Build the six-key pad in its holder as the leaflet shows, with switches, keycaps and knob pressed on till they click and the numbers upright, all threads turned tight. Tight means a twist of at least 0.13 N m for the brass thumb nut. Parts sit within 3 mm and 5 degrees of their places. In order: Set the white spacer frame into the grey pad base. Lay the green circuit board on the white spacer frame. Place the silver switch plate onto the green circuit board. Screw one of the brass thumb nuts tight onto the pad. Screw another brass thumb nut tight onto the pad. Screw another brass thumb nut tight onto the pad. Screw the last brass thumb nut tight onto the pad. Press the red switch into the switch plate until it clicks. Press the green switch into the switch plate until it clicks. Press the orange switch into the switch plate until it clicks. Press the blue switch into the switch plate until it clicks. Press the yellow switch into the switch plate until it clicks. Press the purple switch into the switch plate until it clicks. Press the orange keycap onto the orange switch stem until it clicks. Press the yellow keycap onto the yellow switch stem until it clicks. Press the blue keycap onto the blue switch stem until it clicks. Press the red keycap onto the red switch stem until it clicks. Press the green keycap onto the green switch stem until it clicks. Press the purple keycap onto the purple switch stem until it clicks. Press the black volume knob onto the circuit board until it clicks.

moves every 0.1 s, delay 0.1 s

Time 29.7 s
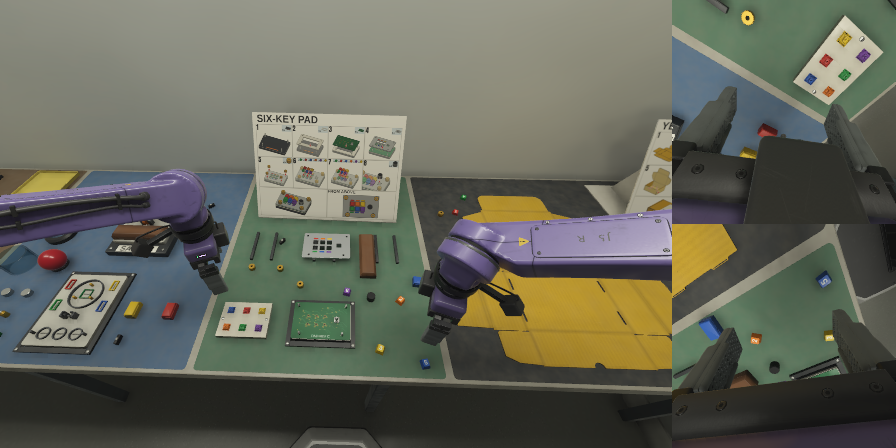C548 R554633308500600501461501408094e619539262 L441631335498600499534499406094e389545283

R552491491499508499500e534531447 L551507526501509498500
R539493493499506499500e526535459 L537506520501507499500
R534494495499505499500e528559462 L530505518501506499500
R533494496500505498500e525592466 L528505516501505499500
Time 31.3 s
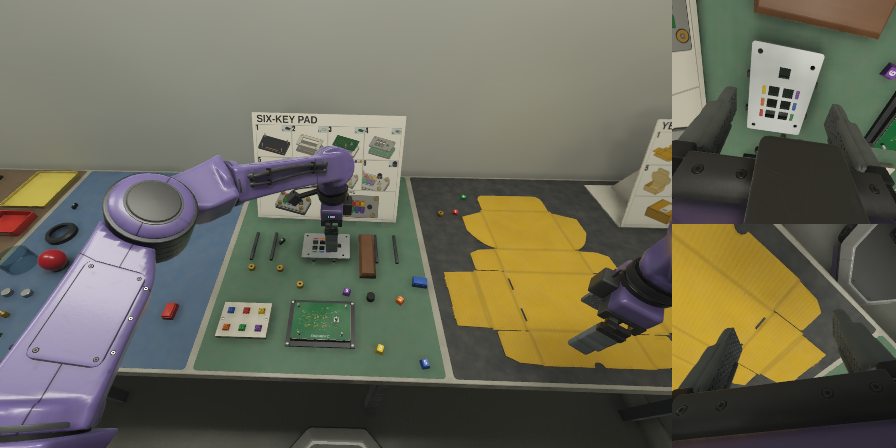C548 R611623300499600500435500424094e630595222 L498643368499600499497499400094e445565309

hold
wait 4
L499500500
hold
hold
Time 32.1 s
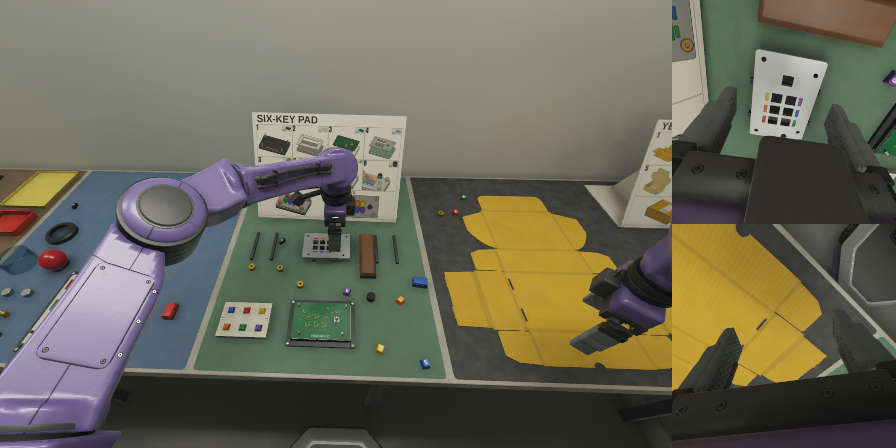C548 R611623300500600500434500424094e630595222 L499644369499600500497500400094e445565309

hold
L493509500e492507501
L487518499
L483526498
L484527498
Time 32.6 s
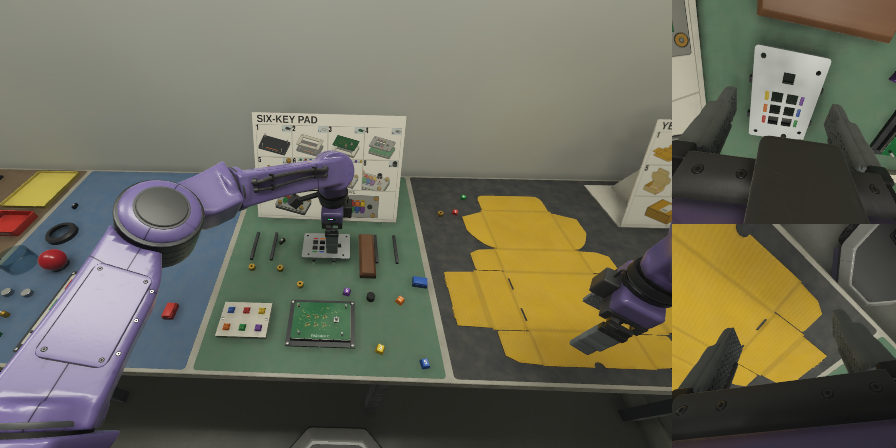C548 R611623300500600500434500424094e630595223 L496648368499600500497500400094e442567309

L488526499
L493523499
R500500500 L496516500
L498508500
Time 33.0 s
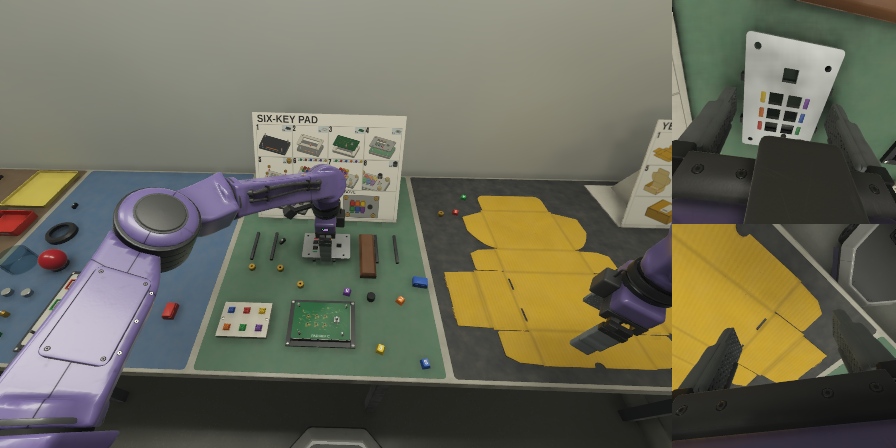C548 R611623300500600500434500424094e630595223 L493655368499600500497500400094e441570310

L499503500500500499500
L500501499500500499494
hold
hold
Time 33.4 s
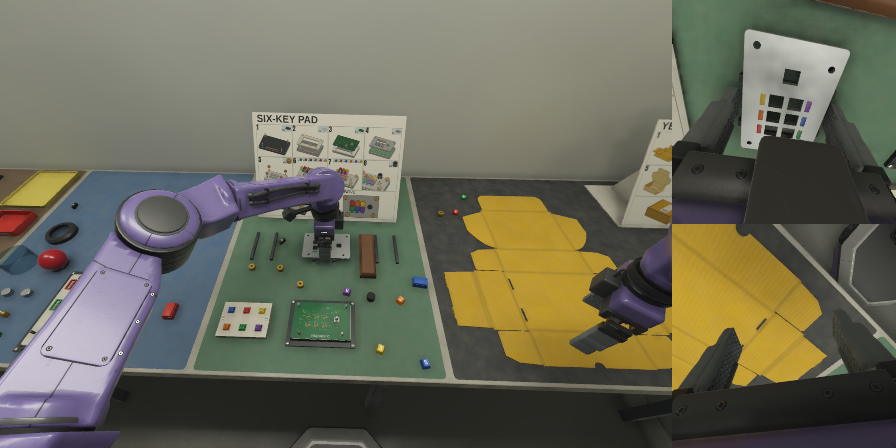C548 R611623300500600500434500424094e630594223 L493656368500600500497500400088e440571310

hold
L500499500500500500489
hold
hold
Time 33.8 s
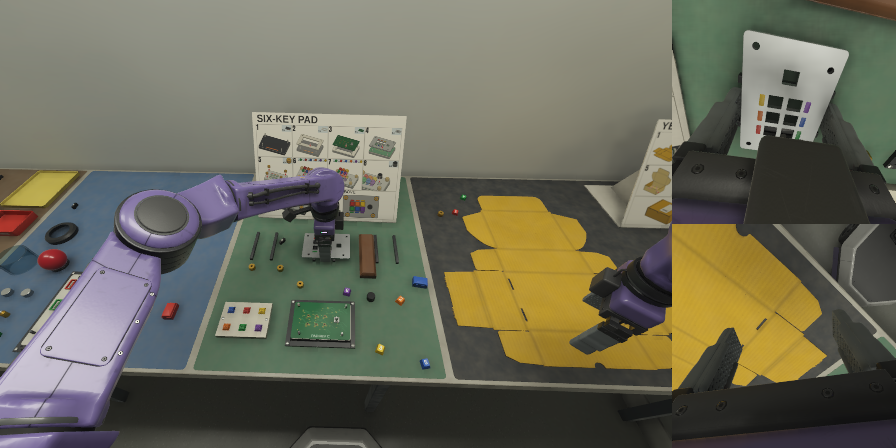C548 R611623300500600500434500424094e630594223 L493656368500600500497500400084e440571310

hold
hold
L500500500500500500490
L500499500
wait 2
L500491499
L500481498
L499468495
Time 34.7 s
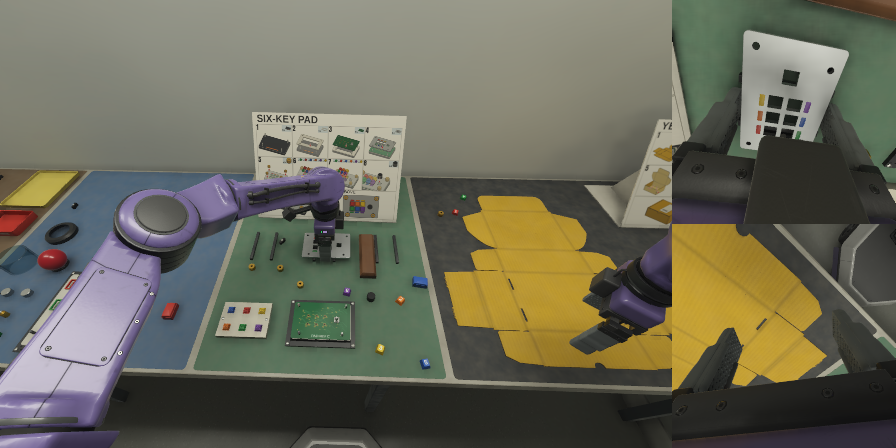C548 R611623300500600500434500424094e630594222 L493654368500600500497500400084e440569309

L496459488
L491461471e470464494
L487469455e461462490
L485484446e460468489
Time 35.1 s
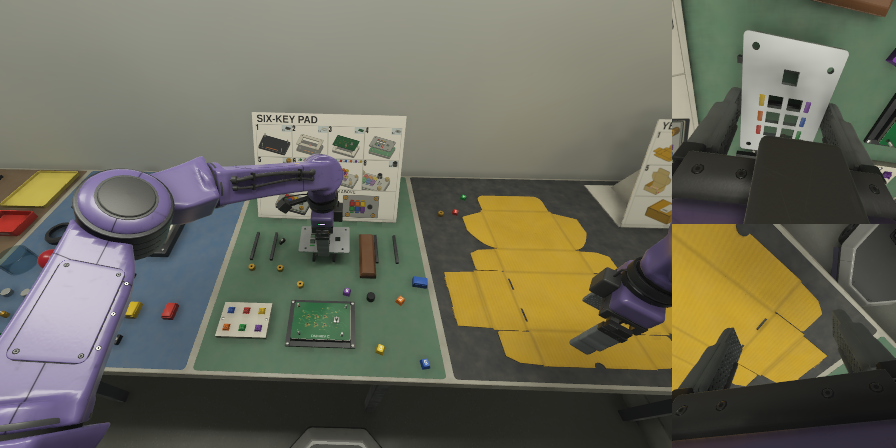C548 R611623300500600500434500424094e630594222 L491644363500600501497501400084e435562309

L485497447e466476489
L488509459e477489493
L492515473e487498497
L496513486
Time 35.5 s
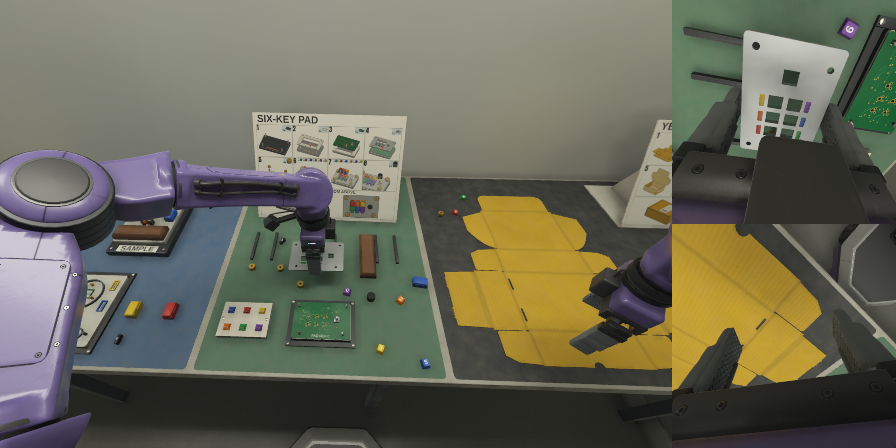C548 R611623300500600500434500424094e630595223 L487643348500600501497501400084e423553305

hold
hold
hold
L500500499
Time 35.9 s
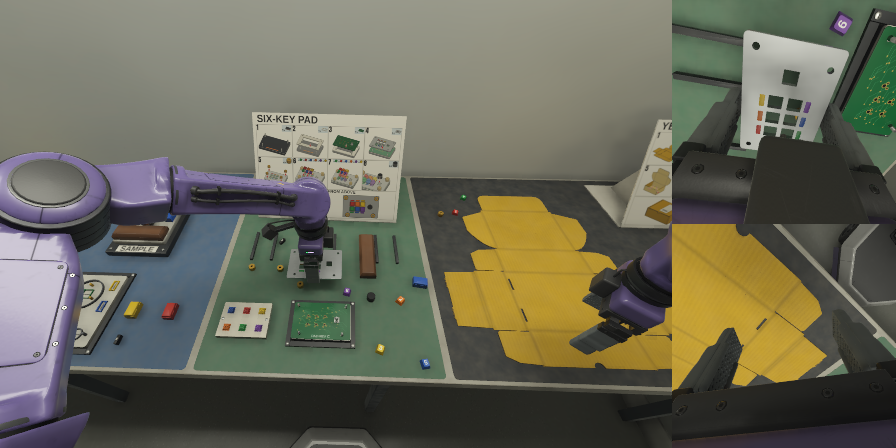C548 R611623300500600500434500424094e630595223 L487645346500600500497500400084e423554305

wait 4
L500500500
hold
hold
L501501490
L503501479
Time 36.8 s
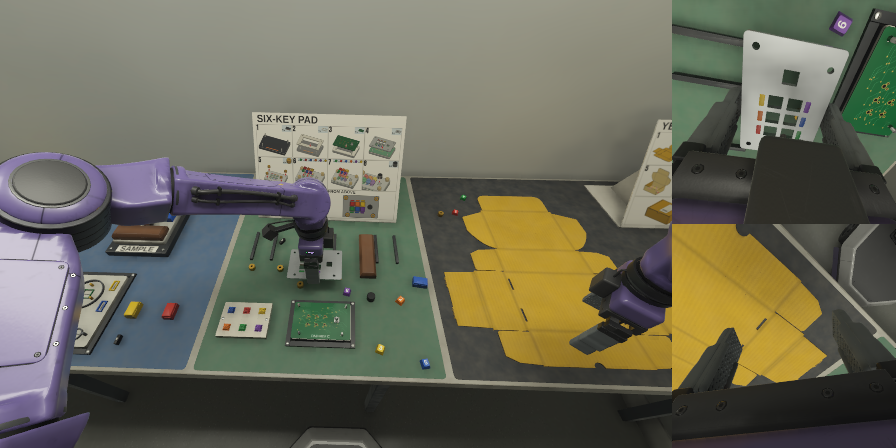C548 R611623300500600500434500424094e630595222 L487646345500600500497500400084e423554305

L505502464
L507502452e495486494
L508502443e497485494
L508502441e499486494
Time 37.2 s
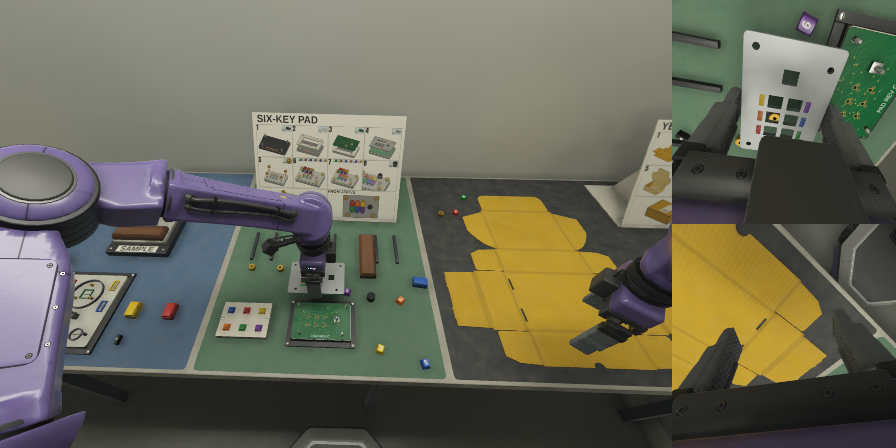C548 R611623300500600500434500424094e630595223 L489646332500600501497501400084e422549304

L507503447e502486495
L505505456e504491497
L504508468
L502511479
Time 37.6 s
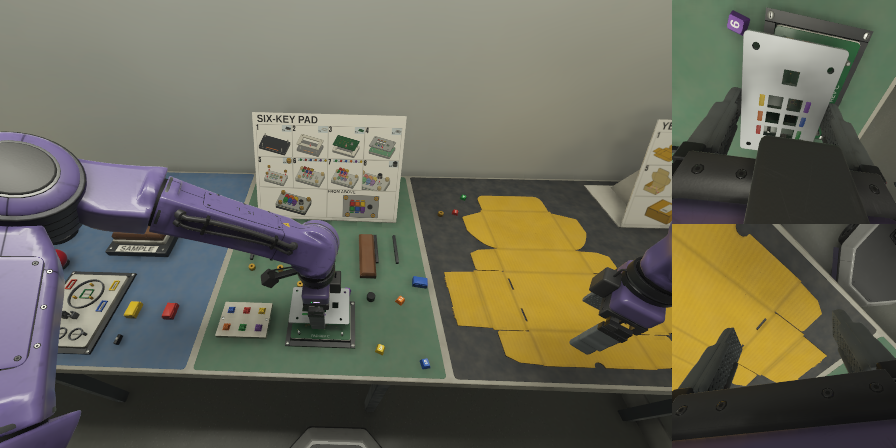C548 R611623300500600500434500424094e630594223 L491648317500600500497500400084e423546302

L501512489
L501511495
L500508499
L500504500
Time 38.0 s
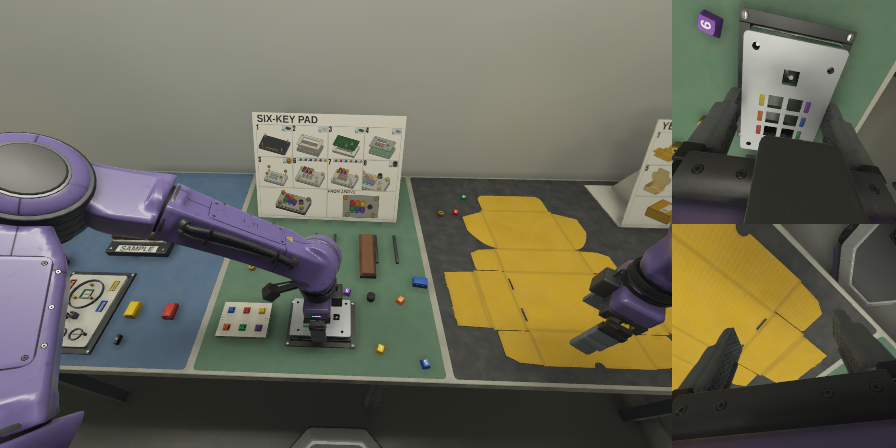C548 R611623300500600500434500424094e630594223 L491651315500600500497500400084e424547303

hold
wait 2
L500503500
L500506500
L500506500
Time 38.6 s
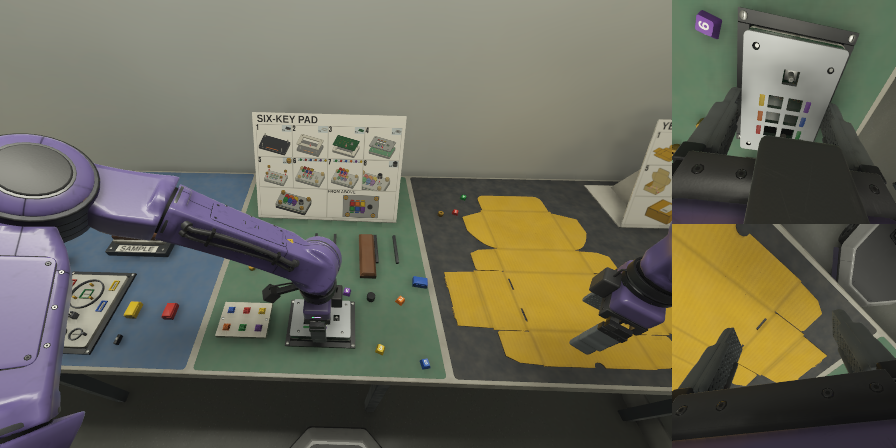C548 R611623300500600500434500424094e630594223 L491652315500600500497500400084e424547303

L500504500
hold
hold
hold
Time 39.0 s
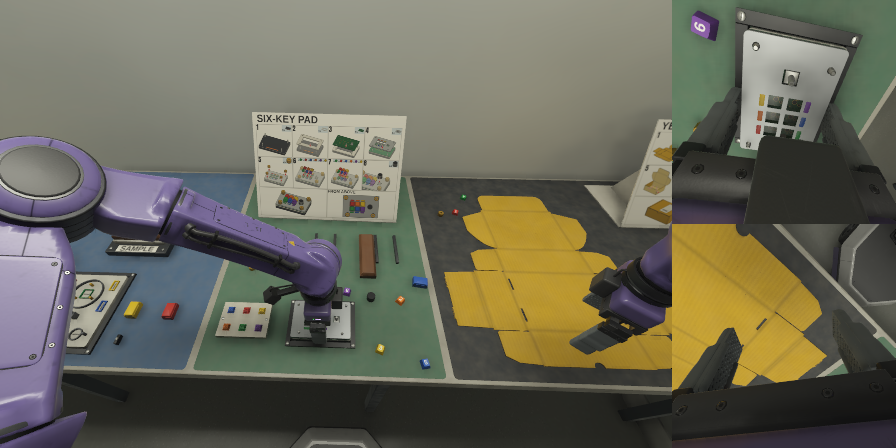C548 R611623300500600500434500424094e630594223 L491654315500600500497500400084e425548304

L500500500
L500501500
hold
L500501500500500500510
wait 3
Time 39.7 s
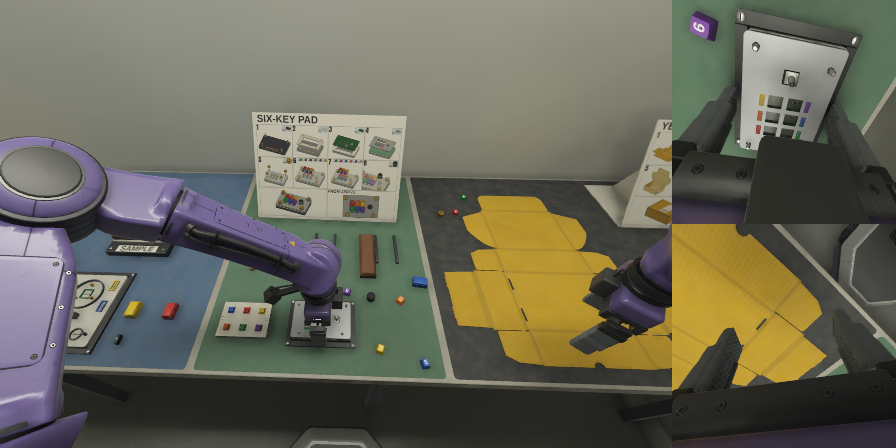C548 R611623300500600500434500424094e630594223 L491654315500600500497500400094e425548304

L499498500
L499488500
L500478500e493489494
L500471500e491486492
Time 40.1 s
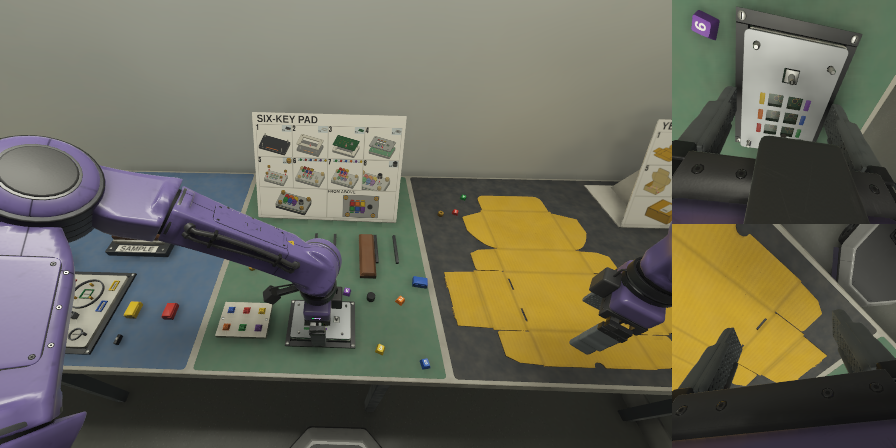C548 R611623300500600500434500424094e630594223 L491651315500600500497500400094e424547303

L500471499e491486492
L500478499e494490494
hold
hold
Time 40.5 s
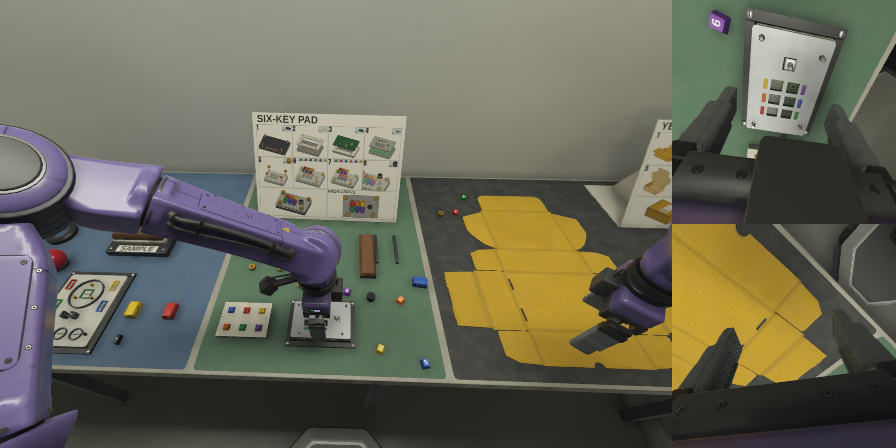C548 R611623300500600500434500424094e630595223 L491644315500600500497500400094e422543301

hold
hold
L494498510500503500486
L488497521500506500460
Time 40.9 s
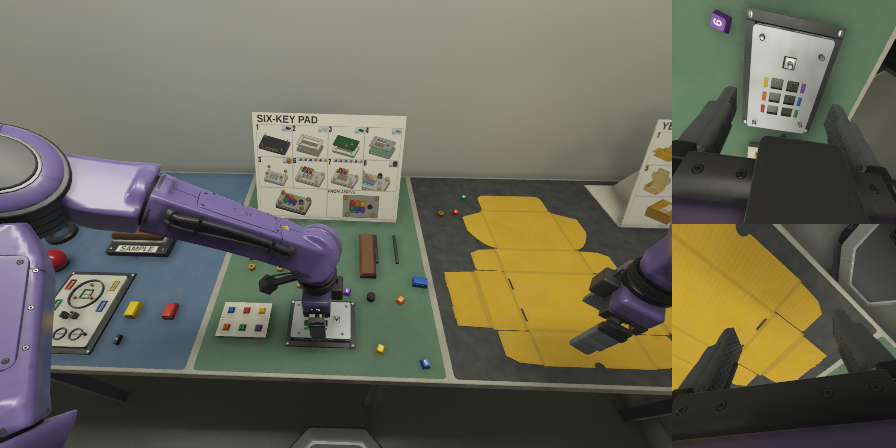C548 R611623300500600500434500424094e630594223 L491644315500600500497500400091e422543301

L479495537500511500473
L472495548500515500473e476515499
L470497551500518500500e477519500
L472501548500517500500e482521502
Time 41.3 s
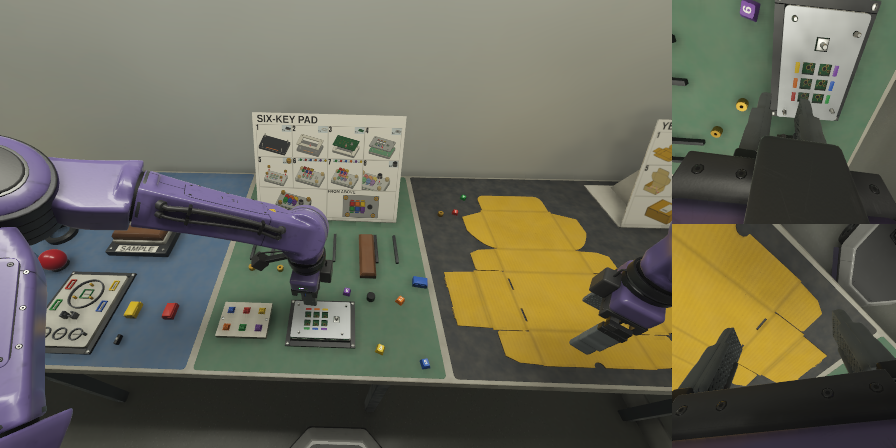C548 R611623300500600500434500424094e630594223 L485642326500600500485500401027e417545301

L478509537500513500500e489519503
L485515526e495517504
L491514515e499512504
Le500506502
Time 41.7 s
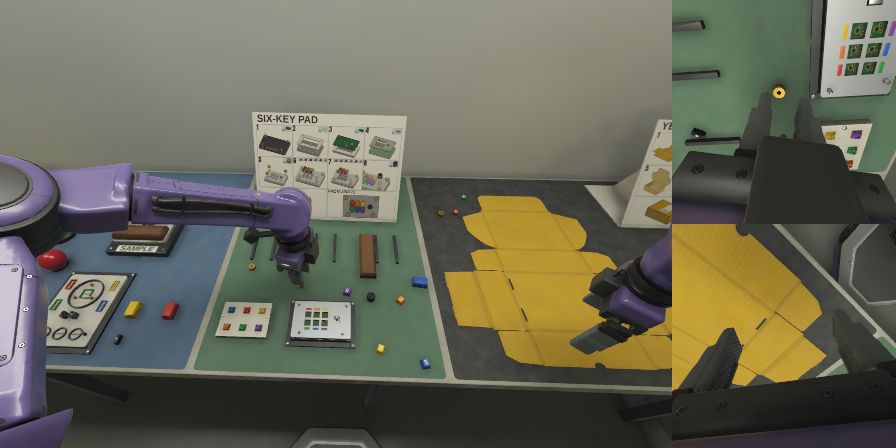C548 R611623300500600500434500424094e630594223 L478645337500600499471499404027e412552301

hold
hold
hold
hold
L499509499
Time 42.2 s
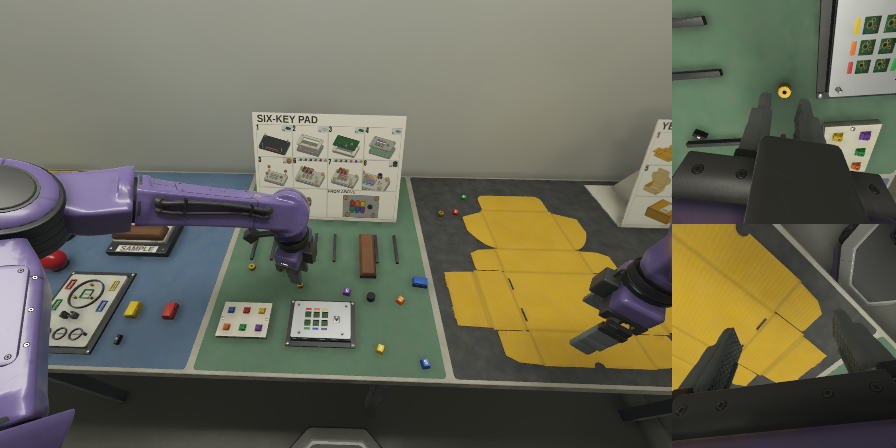C548 R611623300500600500434500424094e630594223 L477646339500600500471500404027e412553302

L499518499
L498524499
L499524500
L499523500e504513505
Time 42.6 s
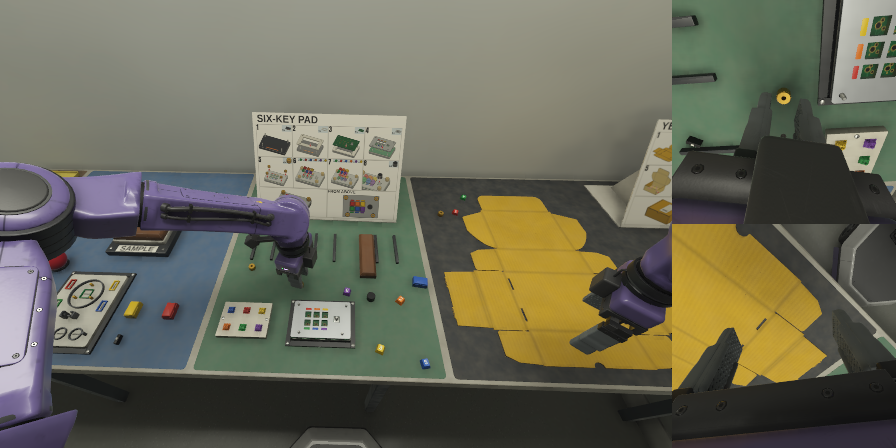C548 R611623300500600500434500424094e630594223 L477652338500600499471500404027e413556303

L499520500e502513504
L500514500
L500508500
hold
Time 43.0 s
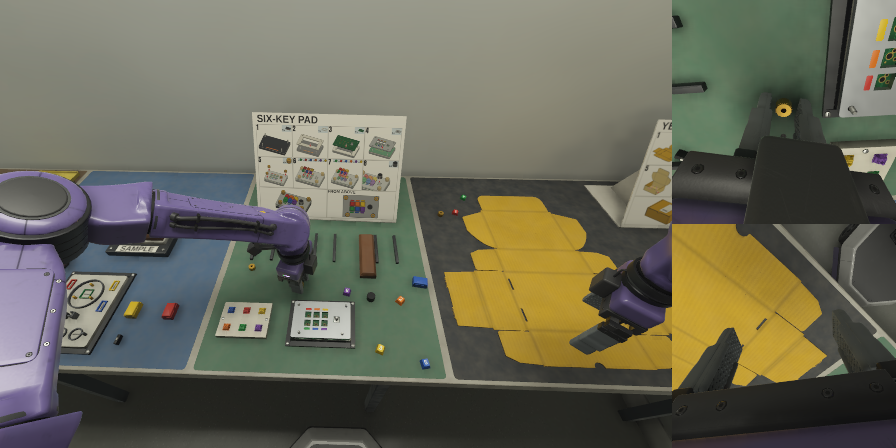C548 R611623300500600500434500424094e630594223 L477657339500600500471500404027e414559304

L500501499501500500494
hold
hold
hold
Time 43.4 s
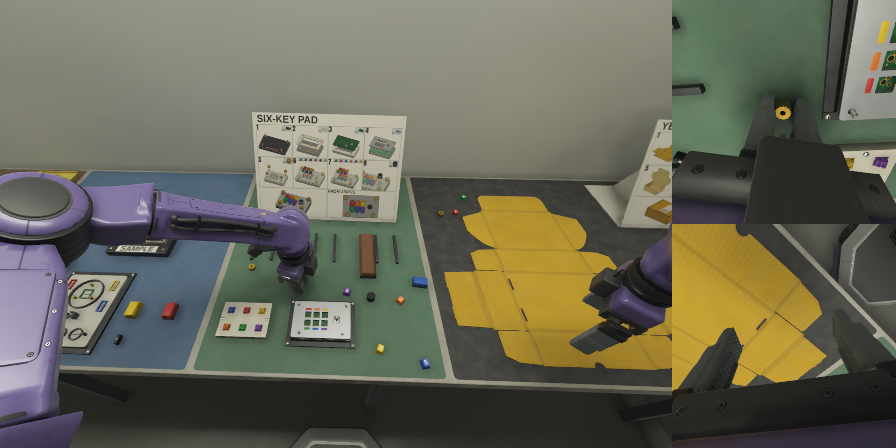C548 R611623300500600500434500424094e630595223 L477658338500600500471500404021e414559304

hold
L500500500500500500490
hold
hold
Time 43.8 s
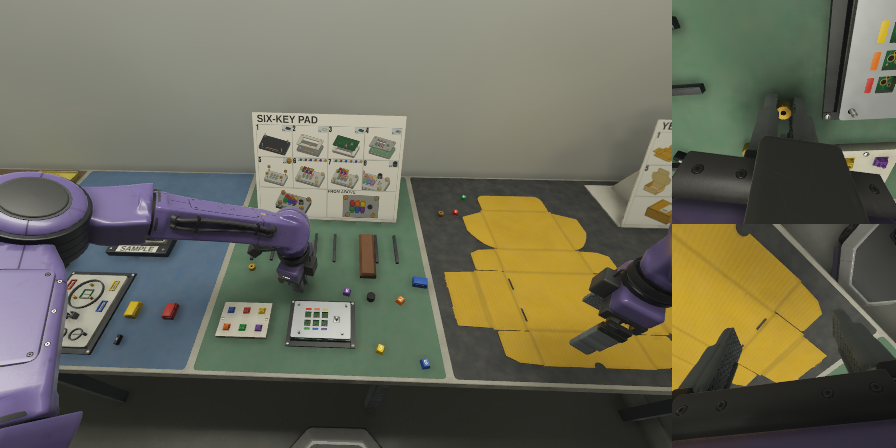C548 R611623300500600500434500424094e630594223 L477658338500600500471500404016e414559304

hold
L500500500500500500494
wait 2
L500489500
L500477499500499500500
L500462496500495500500
L500455492499488500500e493473489
L500462490499470500500e497471489
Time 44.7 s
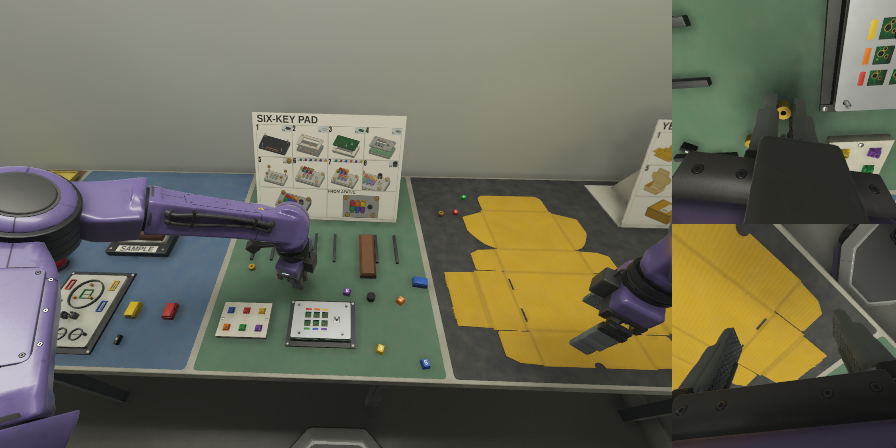C548 R611623300500600500434500424094e630594222 L477652338500600501473501404016e413556303

L500473490499452500500e503471490
L500485490500438501500e510471492
L501490490500431500500
L500493489500429500500
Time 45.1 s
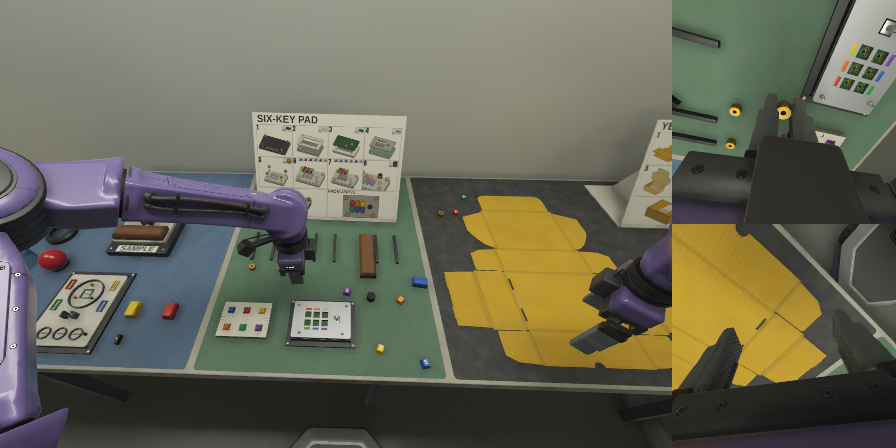C548 R611623300500600500434500424094e630594223 L477642335500600500524500403016e414544299

L500495488500428500500e519470490
L500497488500428500500e522472490
L501499488500428500500e524473489
L501500488500428500500
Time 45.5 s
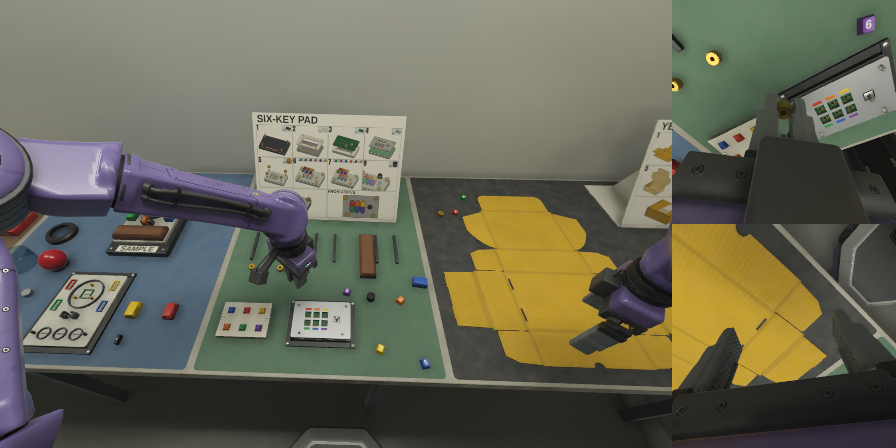C548 R611623300500600500434500424094e630595223 L477640331500600500585501448016e421534296

L500501488500428500500
L500502489500428500500e532475486
L500502490500429500500e532478486
L500503491500432500500e532481487
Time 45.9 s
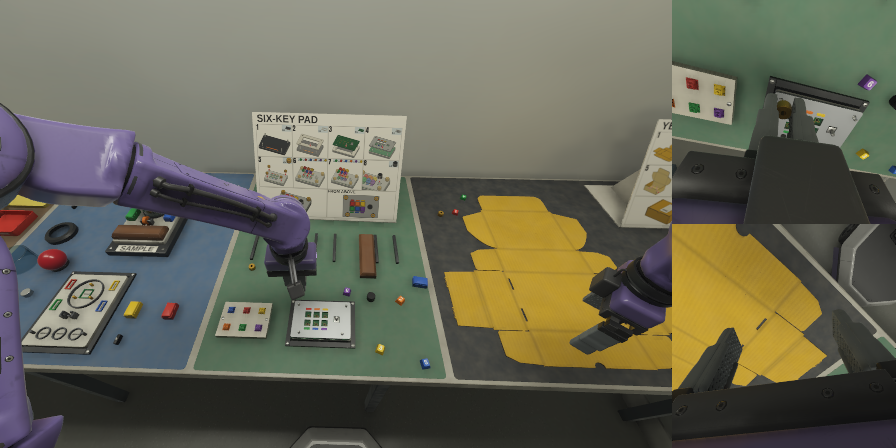C548 R611623300500600500434500424094e630594223 L478641327499600500597501524016e431526291

L500504492500439499500e531484488
L500510492500457500500e526492494
L500516491500475500500e520499499
L500515493e512503502
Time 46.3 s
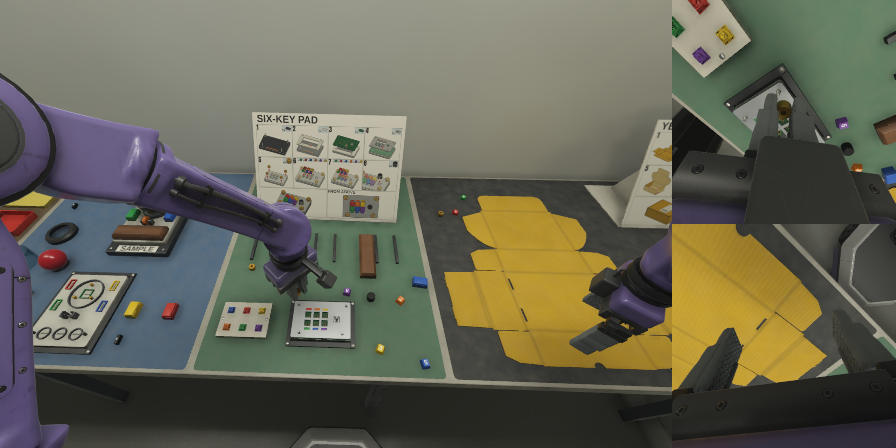C548 R611623300500600500434500424094e630594223 L478642325500600500568500573016e438523289

hold
L499504498
hold
hold
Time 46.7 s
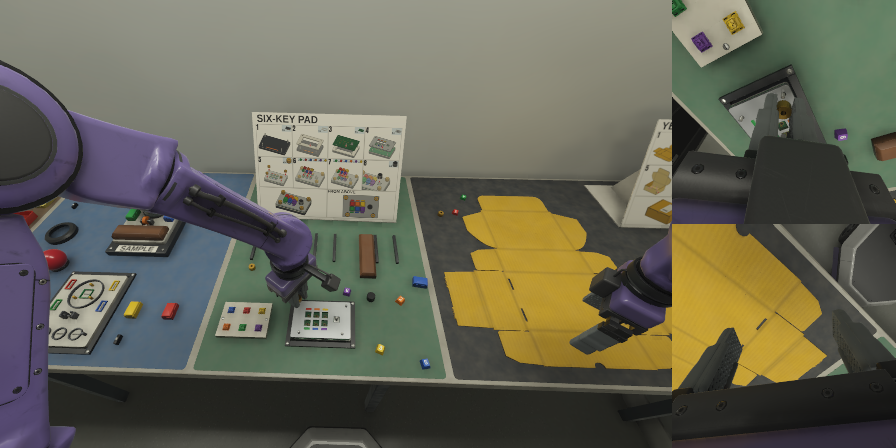C548 R611623300500600500434500424094e630594223 L478646323500600500561500579016e441523289

hold
L500507500
L500513500
L500517500
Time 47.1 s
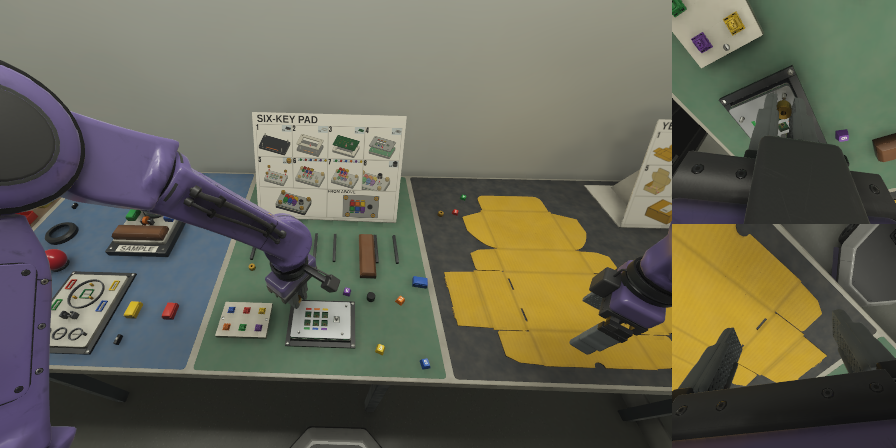C548 R611623300500600500434500424094e630594223 L478648323500600500561501579016e442524290

L500515500
L500510500
hold
hold
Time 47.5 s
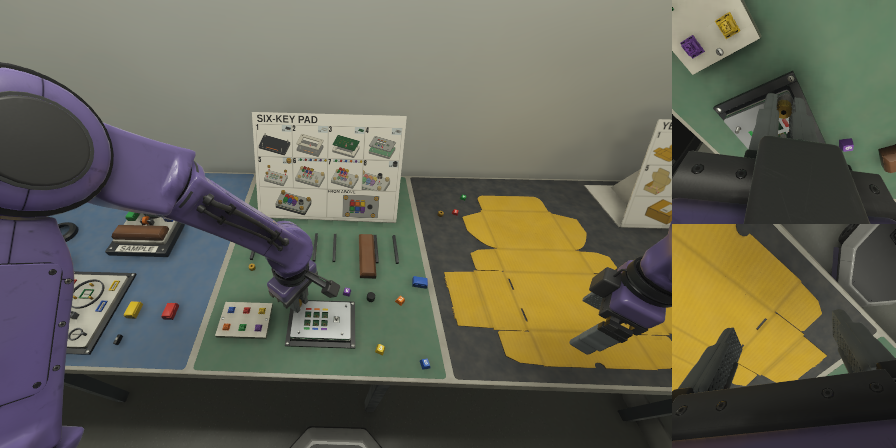C548 R611623300500600500434500424094e630594223 L478651323500600500561500579015e444526292

hold
hold
L500501500500525500500
L500501500500549500500e476509509
L500501500500569500500
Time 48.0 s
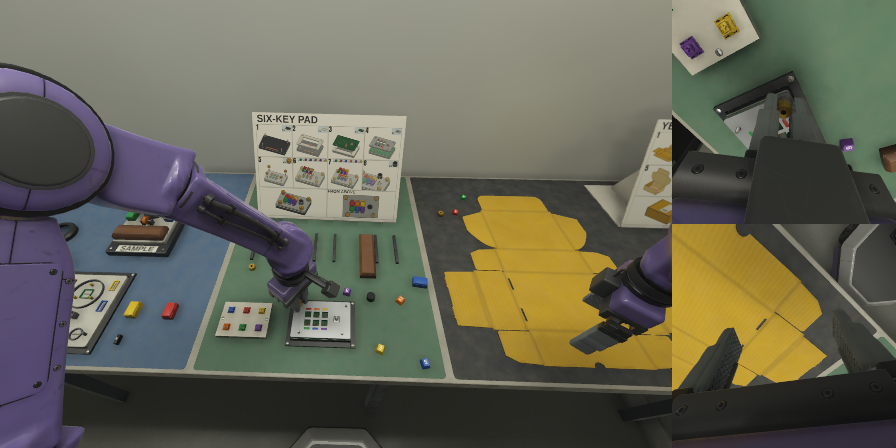C548 R611623300500600500434500424094e630594223 L478651323500600500570500572015e441527293

L500501500500577500500
L500501500500581500500e460522513
L500501500500582500500
L500501500500582500500
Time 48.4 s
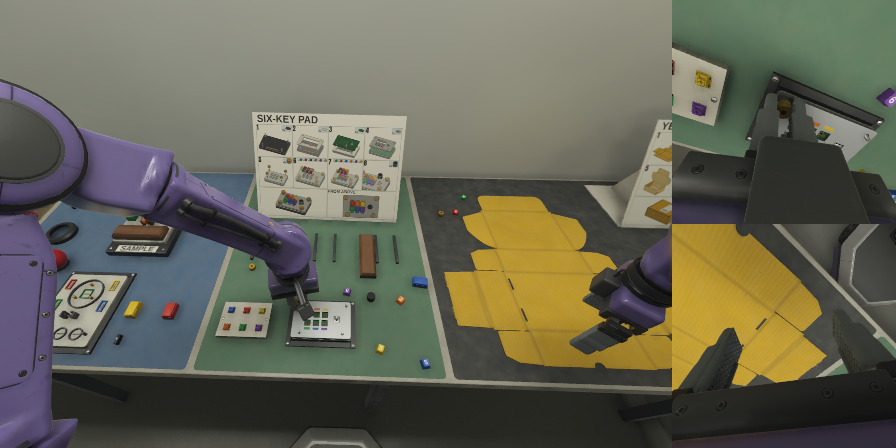C548 R611623300500600500434500424094e630595223 L478651323499600500600501498015e430533297

L500501500499581500500e464528510
L500501500499581500500
L500501500500581500500
L500501500500582500500e473528506
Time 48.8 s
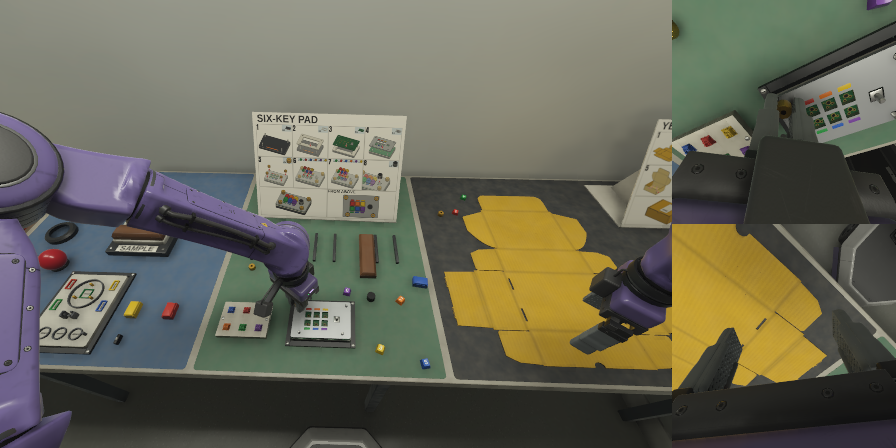C548 R611623300500600500434500424094e630594223 L478651323500600500562500421015e420541299

L500501500500582500500
L500501500500582500500e477528504
L500501500500581500500
L500501500500581500500e482526502
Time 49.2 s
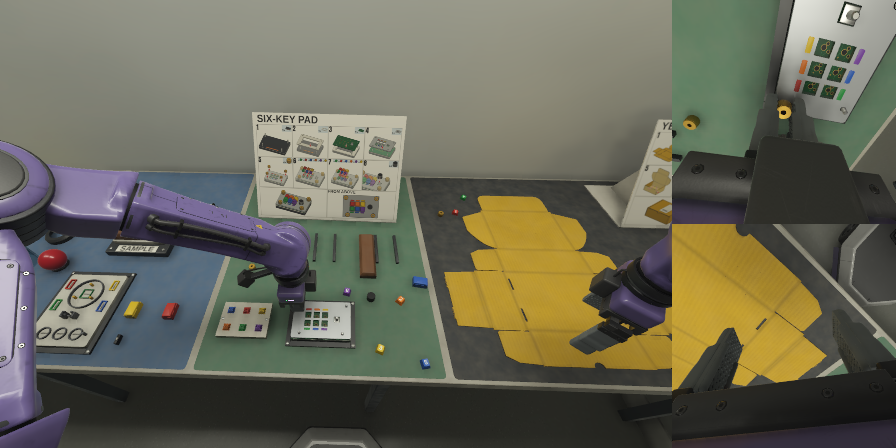C548 R611623300500600500434500424094e630595223 L478652323500600500478500403015e412549300

L500501500500581500500
L500501500500581500500e485524501
L500501500500581500500
L500501500500581500500e488523500
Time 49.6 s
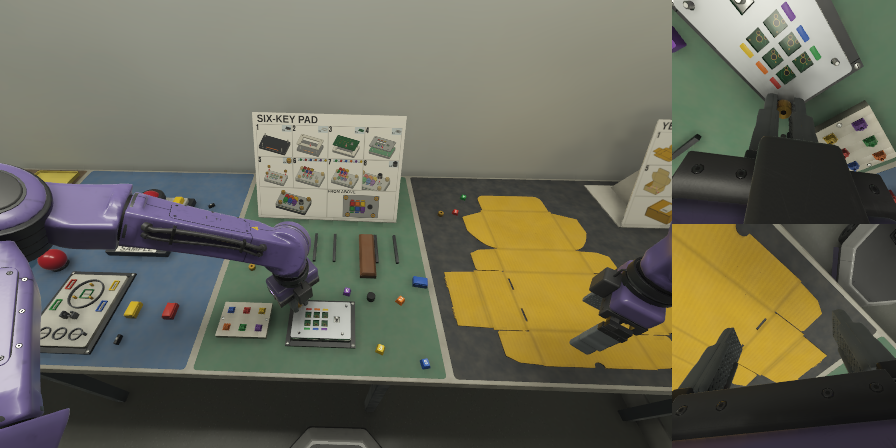C548 R611623300500600500434500424094e630594223 L478652323500600500411500455015e408556301

L500501500500581501500
L500501500500581501500e491522500
L499501500500577500500
L499501500500557500500
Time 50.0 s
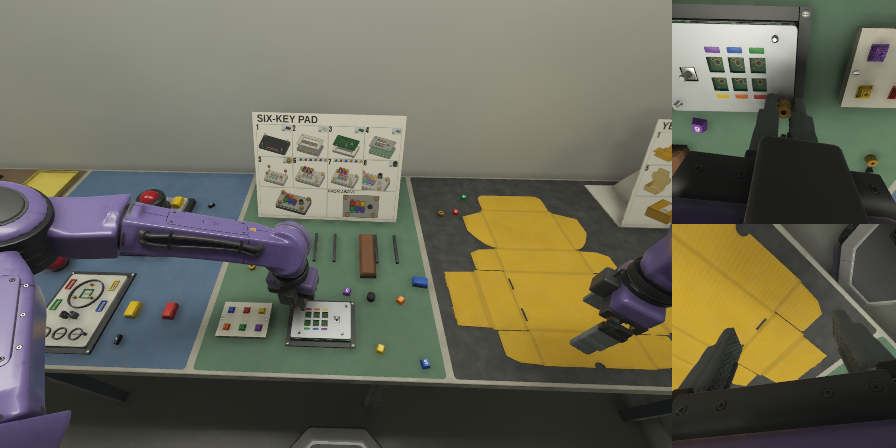C548 R611623300500600500434500424094e630594223 L478651323500600500405500530015e405560301

L499501500500529500510
L499501500500490500508e500500500
L500500500500457500500
L500499500500434500500
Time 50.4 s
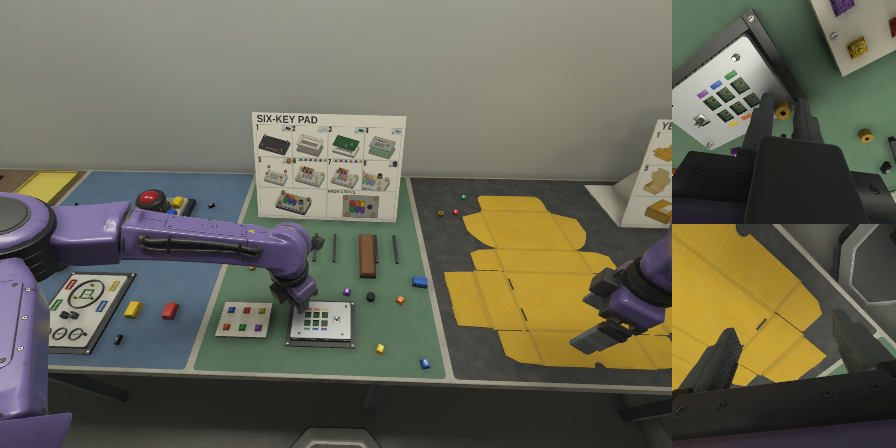C548 R611623300500600500434500424094e630595223 L477652323500600500423500563023e404563300

L501499500500424500500e509483501
L501499500500421500500
L500500500500420500500
L500500500500420500500e511481500
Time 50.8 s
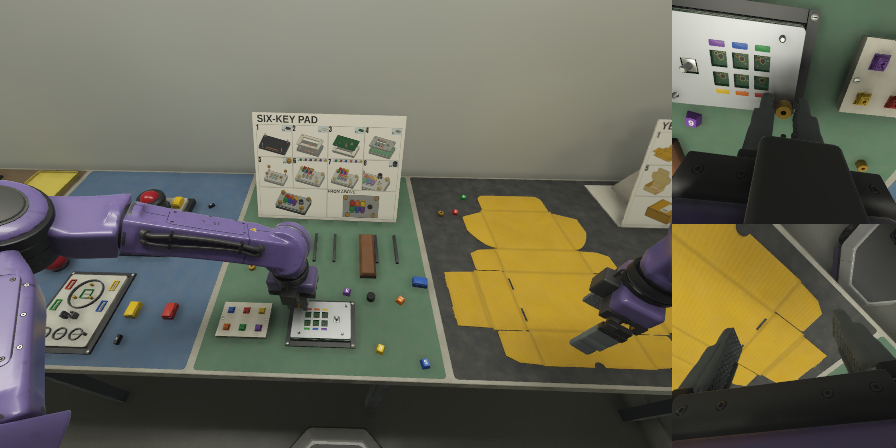C548 R611623300500600500434500424094e630594223 L478652323500600500401500489023e407557301

L499500500500420500500
L500500500500420500500e513482500
L500500501500420500500
L500500500500420500500
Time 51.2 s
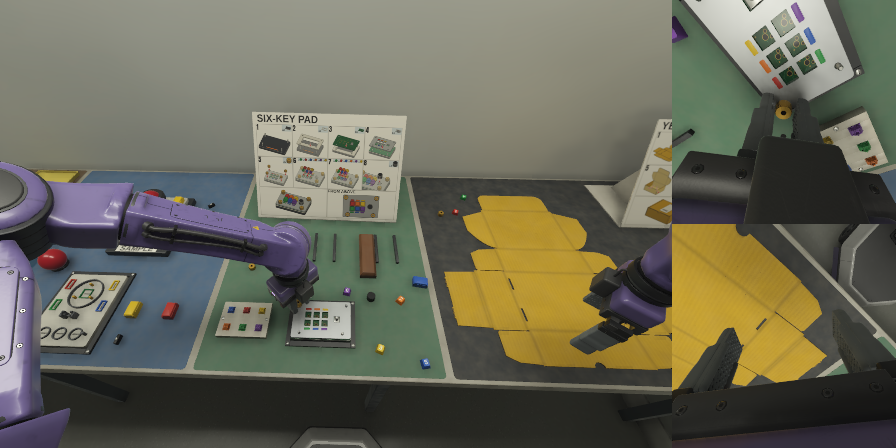C548 R611623300500600500434500424094e630594223 L478652323500600500445500417023e411551301

L500500500500420500500e518478498
L500499500500420500500
L500499500500419500500
L499499500500419500500e525475495
